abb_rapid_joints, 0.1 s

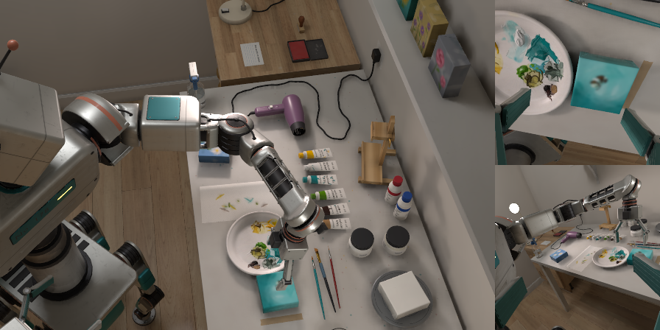R joints 49 31 2 134 -100 99 -37, 415 -121 359, 3 98 -21, 99 -5 -10, 144. L joints 97 38 -76 68 140 -128 -58, 663 316 107, -17 -16 -97, 71 -70 -1, 128. Torso joints 183. Camera 1042 -301 1586, -35 46 -81, 81 59 -1
T_ROB_R: MoveAbsJ [48.9,30.8,2.4,134.3,-100.2,98.8,-36.6], vmax, fine, tool0;
T_ROB_R: g_MoveTo 143.9;
T_ROB_L: MoveAbsJ [97.2,38.2,-75.7,67.9,140.4,-127.9,-58.1], vmax, fine, tool0;
T_ROB_L: g_MoveTo 127.7;
Set_torso [183.2];

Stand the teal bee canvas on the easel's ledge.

T_ROB_L: MoveAbsJ [98.0,31.3,-75.1,58.6,136.7,-127.3,-60.1], vmax, fine, tool0;
